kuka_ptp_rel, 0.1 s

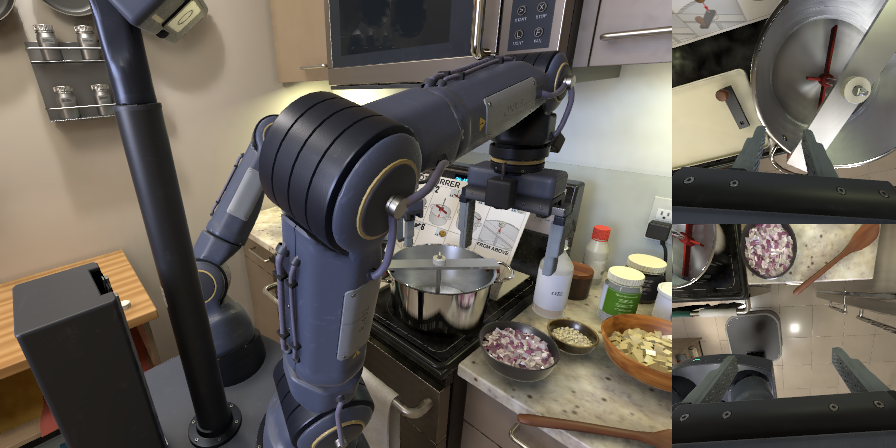R joints 18 -7 22 89 -18 98 1, 332 -298 344, 0 0 -100, 0 -100 0, 110. L joints -26 43 -5 66 -15 79 3, 545 55 184, 0 0 -100, -39 -92 0, 42. Torso joints 570. Base. Camera -145 -499 585, 59 71 -37, 75 -65 -5

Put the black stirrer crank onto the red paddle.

L: PTP_REL {A1 1.03, A2 -1.43, A3 -1.13, A4 2.40, A5 0.28, A6 -1.34, A7 2.09}
